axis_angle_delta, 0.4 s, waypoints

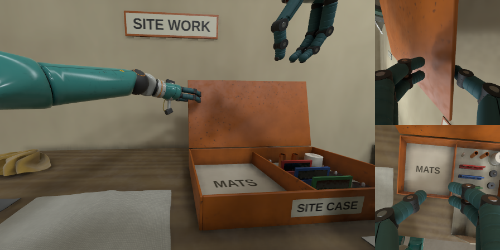R 438 -300 362, 34 1 -94, 0 -100 -1, 32, tips 0 -25 146, 12 24 147, -12 24 147. L 722 -155 279, 45 -88 -17, 88 46 -9, 37, tips 0 27 146, 12 -26 147, -12 -27 147. Base. Head -12 8. Camera 196 -19 246, 97 -20 -14, -21 -98 0

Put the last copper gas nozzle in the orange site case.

right position: 0.0 0.0 0.0; gripper: 3.2; thumb: 0.0 0.1 0.0; index: 0.0 0.0 0.0; middle: 0.0 -0.1 0.0
left position: -1.1 0.2 0.1; rotation: 0.25 -0.88 -0.41 3.4; gripper: 2.3; thumb: 0.0 -1.0 -0.3; index: 0.0 0.7 -0.2; middle: 0.0 0.7 -0.2
